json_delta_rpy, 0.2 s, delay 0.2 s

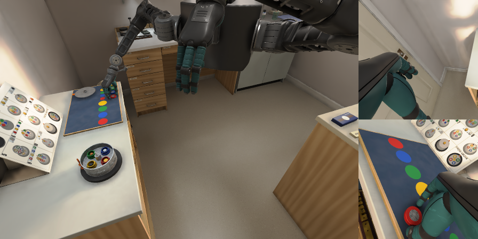R 172 -621 885, 2 -1 -100, 99 -17 2, 28, tips 15 17 124, 15 76 126, 6 43 75, -10 40 67. L 520 81 1339, 0 0 -100, -100 0 0, 96, tips 15 12 123, 21 -106 124, 4 -106 125, -13 -107 122. Base. Camera 872 220 1537, -66 -34 -67, -42 91 -4

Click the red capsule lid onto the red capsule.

{"right": {"grip": 0.13, "thumb": {"thumb_x": 0.3, "thumb_y": 5.4, "thumb_z": -0.9}, "index": {"index_x": 0.0, "index_y": -5.0, "index_z": 0.0}}}
